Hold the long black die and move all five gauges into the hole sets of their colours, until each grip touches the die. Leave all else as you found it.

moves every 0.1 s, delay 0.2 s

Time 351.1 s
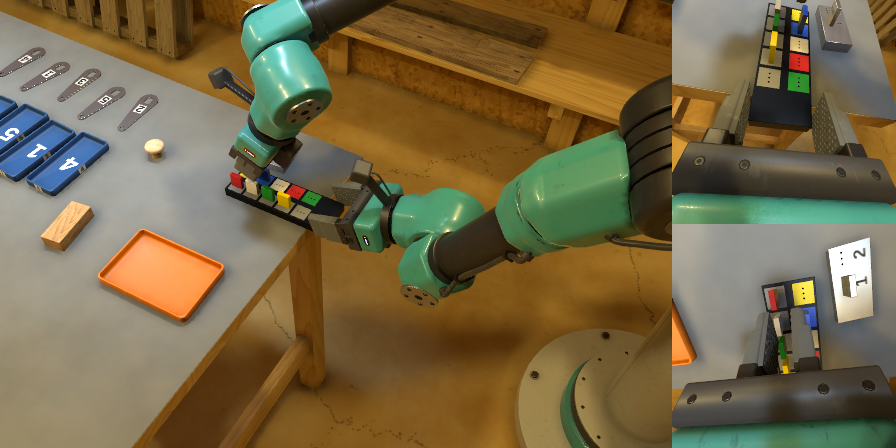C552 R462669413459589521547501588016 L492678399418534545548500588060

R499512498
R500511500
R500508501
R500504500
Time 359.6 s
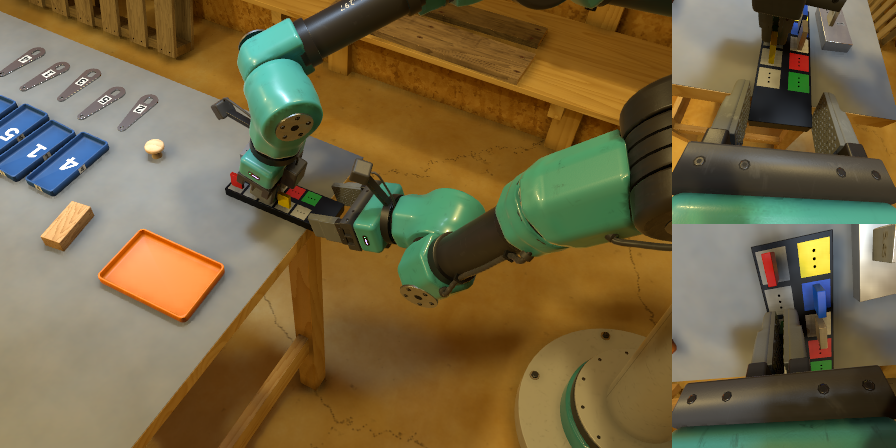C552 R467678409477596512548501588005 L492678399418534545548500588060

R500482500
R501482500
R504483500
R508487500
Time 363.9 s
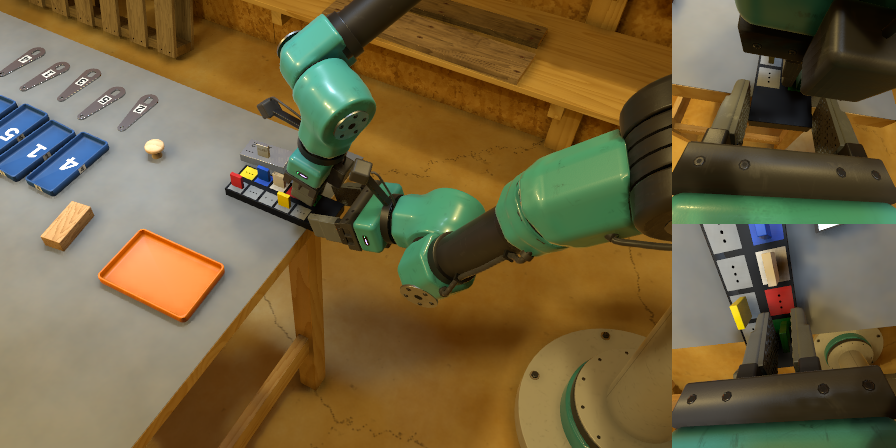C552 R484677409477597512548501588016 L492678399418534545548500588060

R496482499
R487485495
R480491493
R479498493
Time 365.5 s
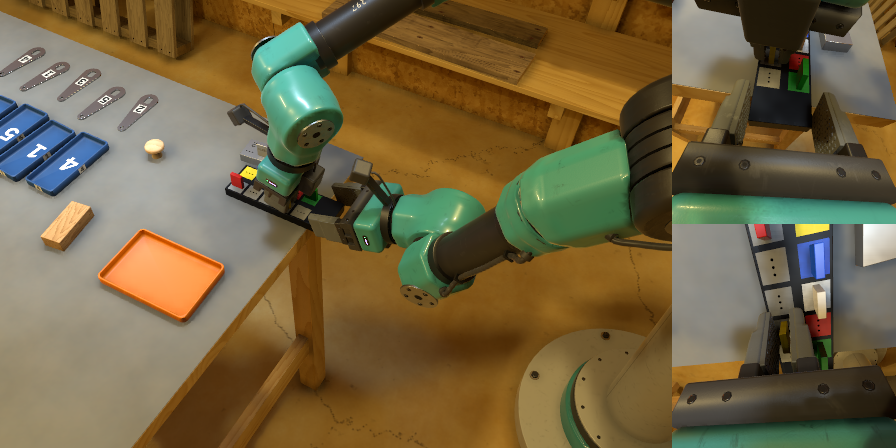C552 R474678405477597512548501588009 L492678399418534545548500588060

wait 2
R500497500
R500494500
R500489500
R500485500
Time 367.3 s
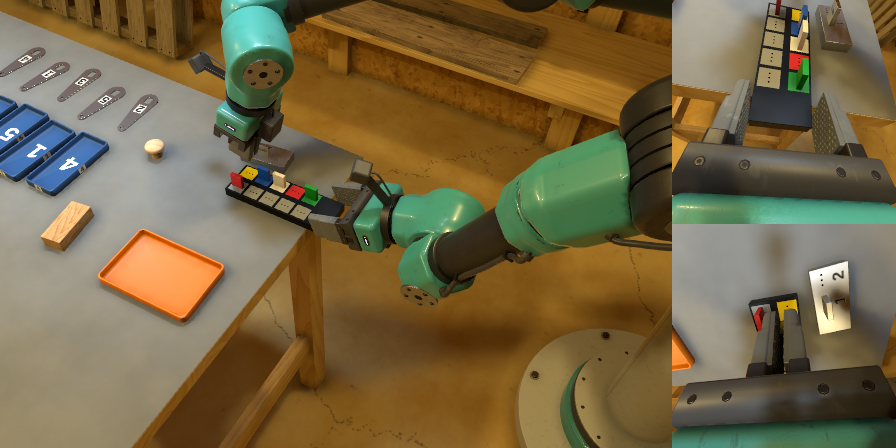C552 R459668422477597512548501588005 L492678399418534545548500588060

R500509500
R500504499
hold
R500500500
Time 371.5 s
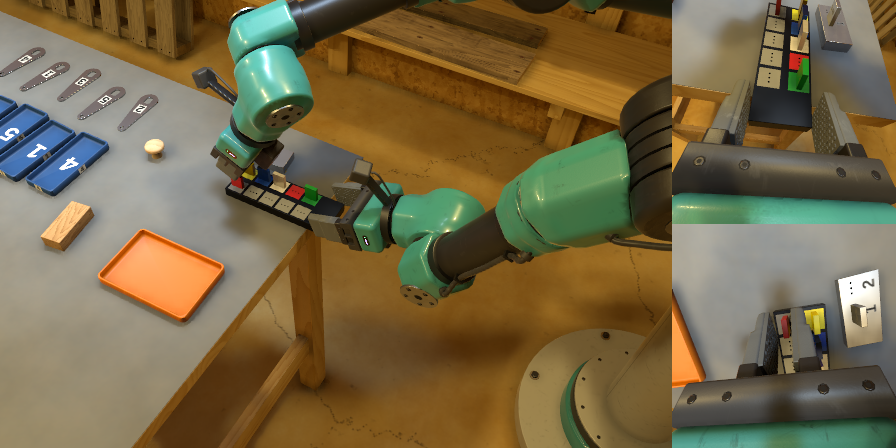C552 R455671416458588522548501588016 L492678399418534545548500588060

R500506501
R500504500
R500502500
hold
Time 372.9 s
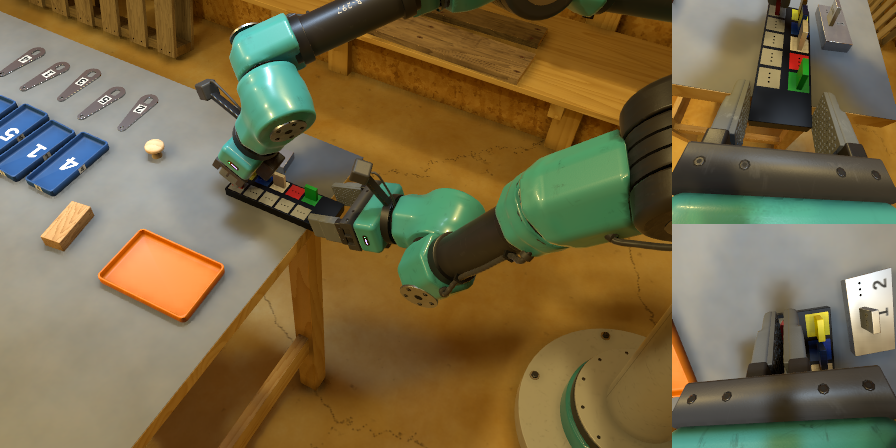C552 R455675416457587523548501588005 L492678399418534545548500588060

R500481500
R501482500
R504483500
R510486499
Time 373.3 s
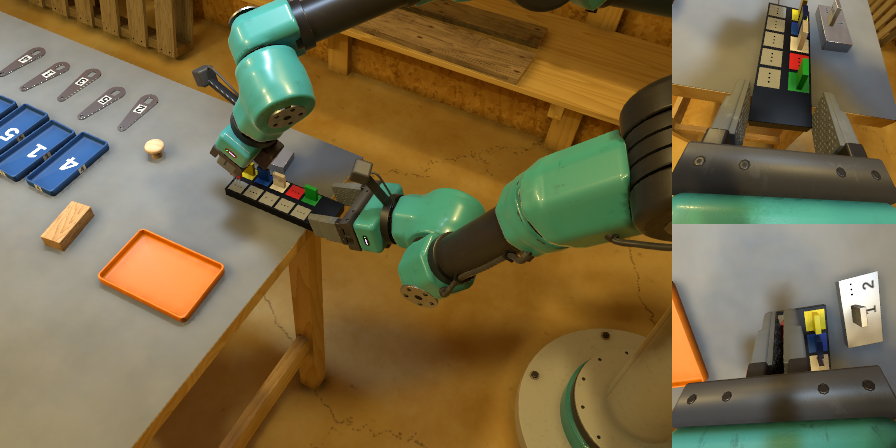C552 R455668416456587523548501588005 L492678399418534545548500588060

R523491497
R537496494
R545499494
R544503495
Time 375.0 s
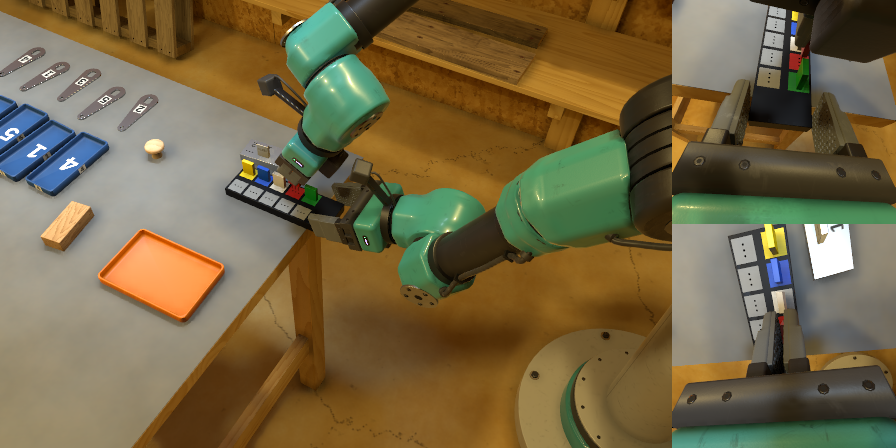C552 R478671412457587522548501588005 L492678399418534545548500588060

R500506500
R500506500
R500506500
R500506500
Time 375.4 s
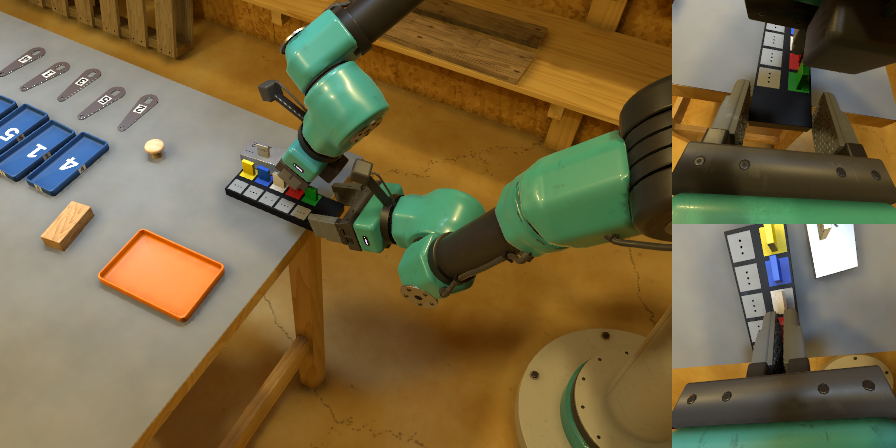C552 R478673412457587522548501588005 L492678399417534545548500588060

R500506500
R500505500
hold
hold
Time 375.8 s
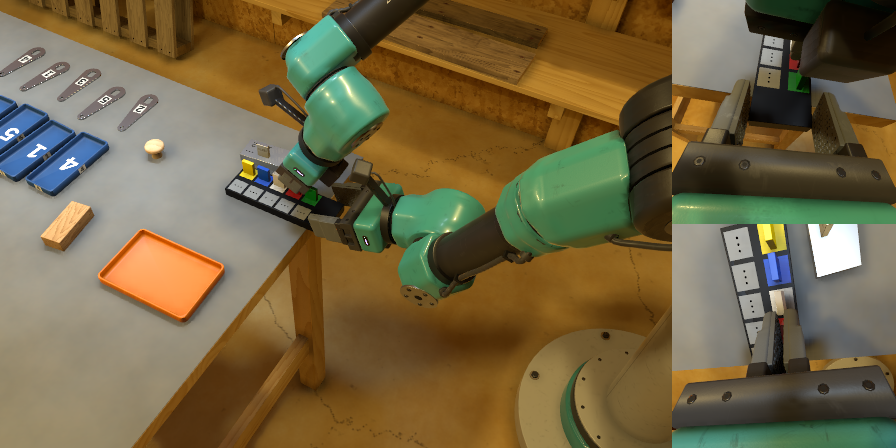C552 R478675412457587522548501588005 L492678399418534545548500588060

hold
hold
R500500500
hold
hold
hold
R500500500500500500511
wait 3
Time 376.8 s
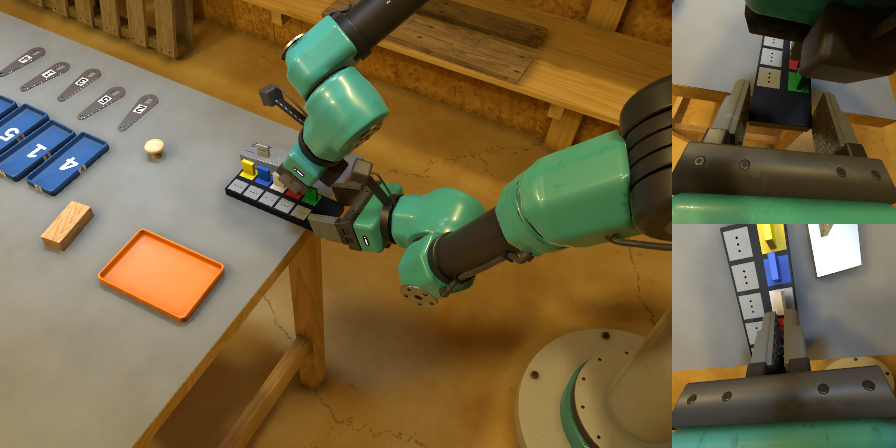C552 R478675412457587522548501588010 L492678399418534545548500588060

hold
R500497500
R500494500
R500488500
R499483500500500500540 L499499500
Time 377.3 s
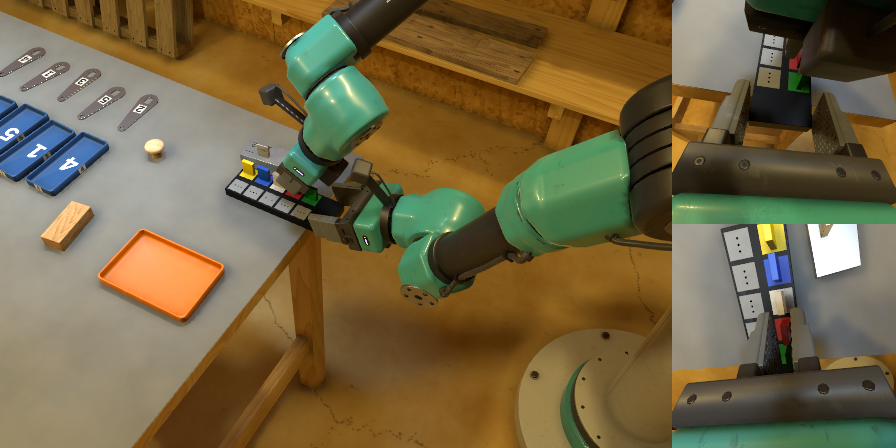C552 R478674412457587522548501588016 L492678399418534545548500588060

R498478501500500500540 L496499499
R497477503500500500540 L492500497500501500500
R494477505500500499540 L486500495500502500500
R491478508500500499540 L482500494500503500500
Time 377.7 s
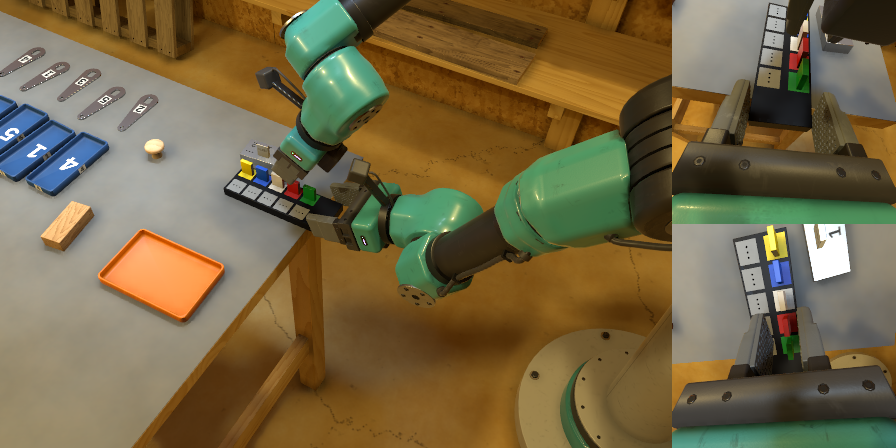C552 R477666412457587522548501588031 L491678399418534546549500587060

R487480512500500499540 L477500492500503500500
R485484514499500499537 L474500491500503500500
R484488514 L472499491500503500500
R484490514499500499500 L472499491500504500500
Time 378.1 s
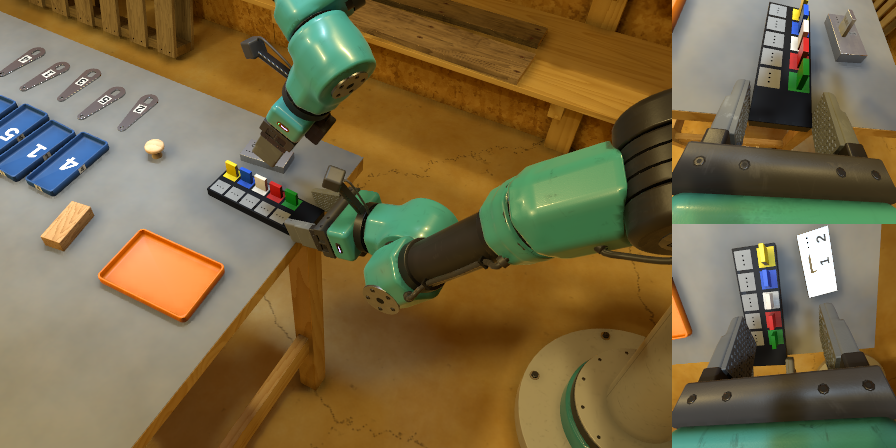C552 R473657416458588522548501588067 L482678396421534550554500584060

R487493512 L472499490500504501500
R489496510 L473500491500503501500
R493498506 L476499492500502500500
R497499503500500499500 L479499494500501500500
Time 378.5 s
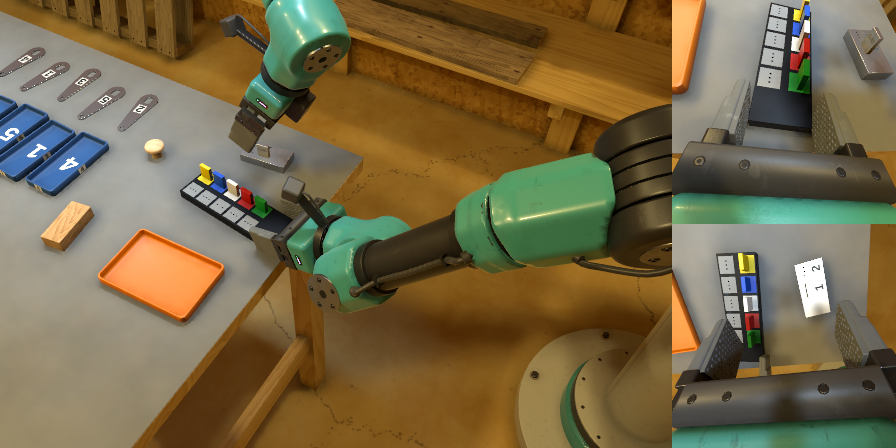C552 R467653422459589521548501588090 L471678392424534556560500580060

L486500496500501500500
R500500501500500500500 L491500497
hold
R500500500 L499499500500499500516
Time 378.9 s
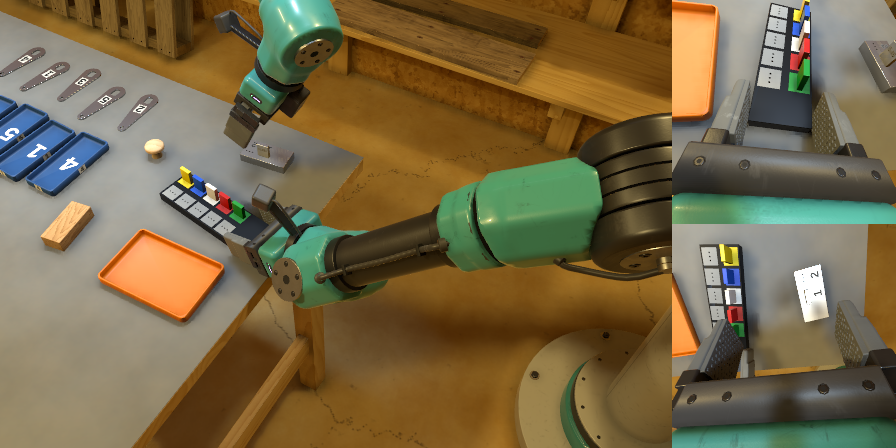C552 R465653423460589521548501588090 L463678390426534559562499578060

hold
hold
L500501500
hold
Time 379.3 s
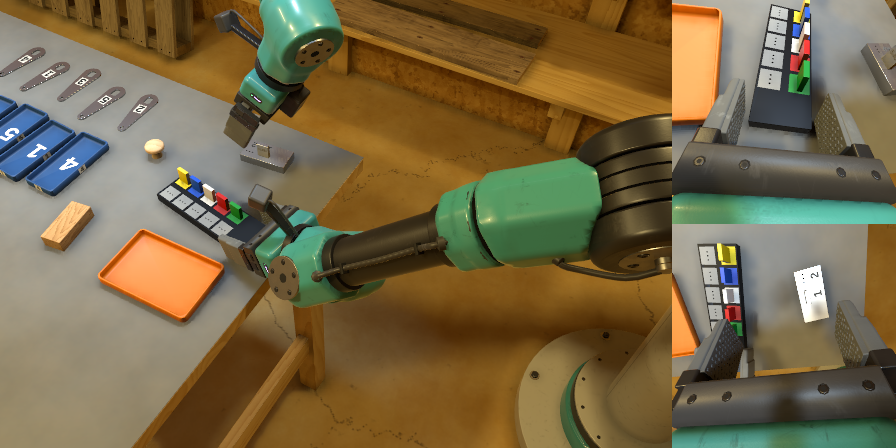C552 R465653423459589521548501588090 L462678389426534558562499579073

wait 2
L501498500
L503495499
L504492497499500500500
L506490495
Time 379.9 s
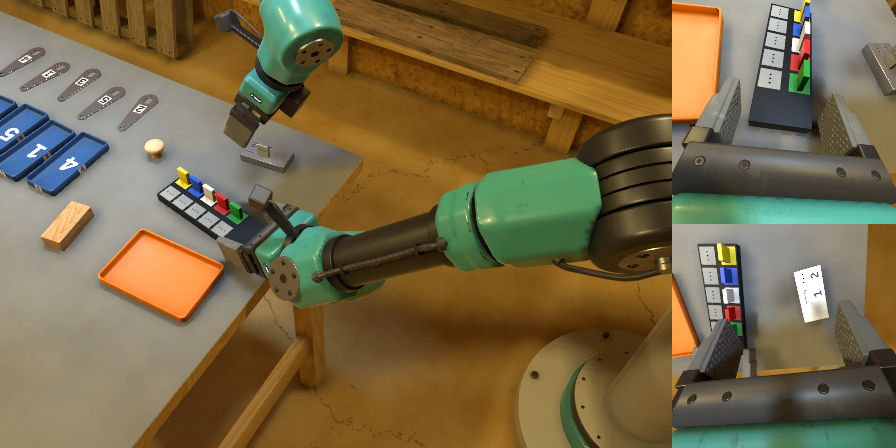C552 R465653423459589521548501588090 L463678389426534558562499579076

L509487493499500499500
L511487492499500498514
L513485490498500498500
L514486489498500498500
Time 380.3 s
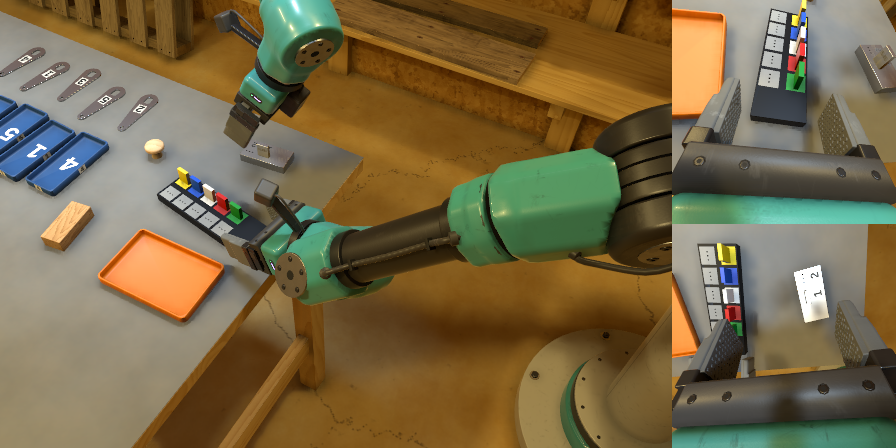C552 R465653423459589521548501588090 L465673388426535558561500579076

R500500500 L514486489498500498500
L512489490498500498500
L509492493499500498500
L506496495499500498500
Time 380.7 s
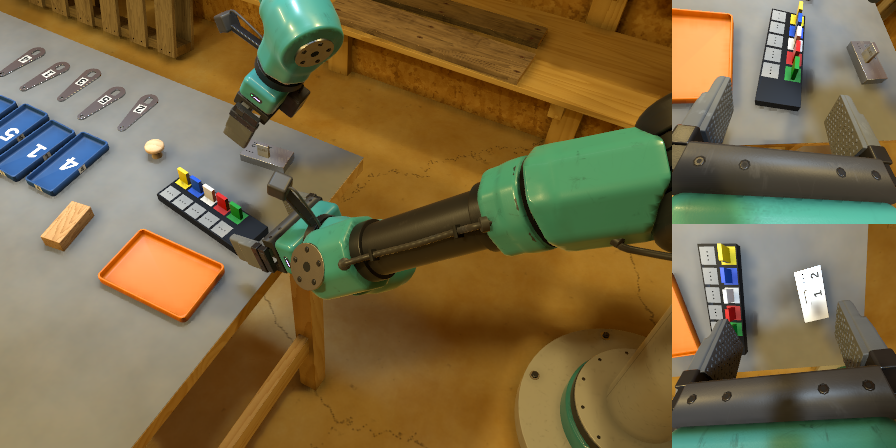C552 R465653423459589521548501588090 L471667383427539556561500579090

L503498498
hold
hold
hold
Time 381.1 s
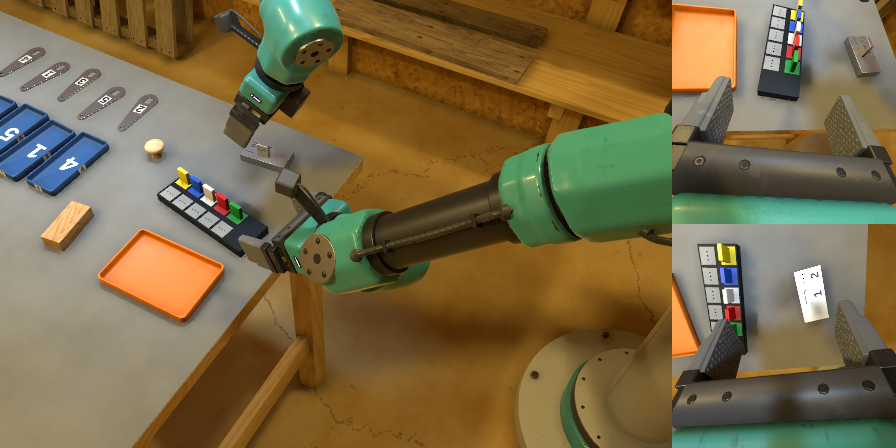C552 R465653423459589521548501588090 L474665381428541556561500579090

hold
hold
hold
hold
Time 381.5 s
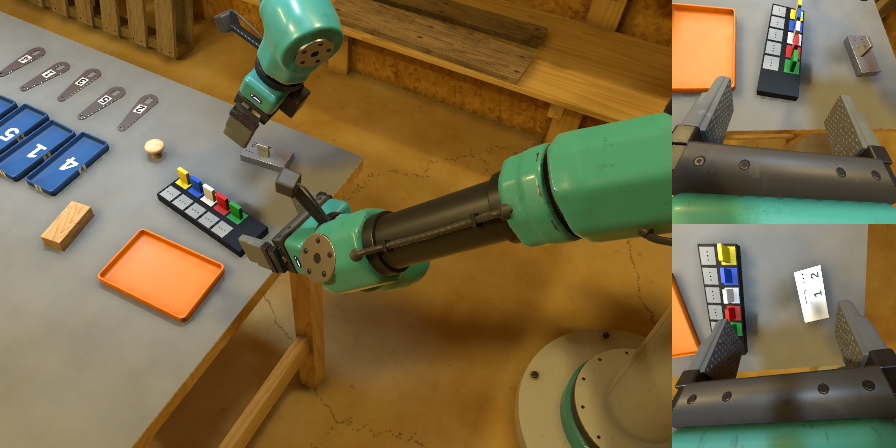C552 R465653423459589521548501588090 L474665381428541556561500579090

hold
hold
hold
hold
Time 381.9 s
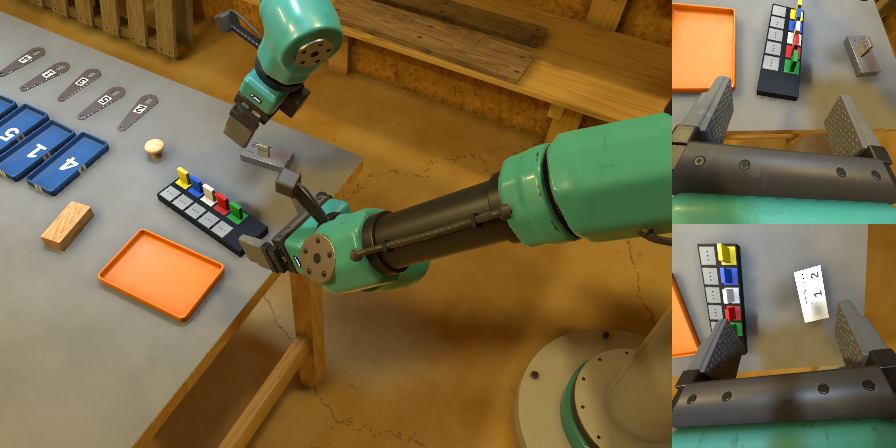C552 R465653423459589521548501588090 L474665381428541556561500579090

done
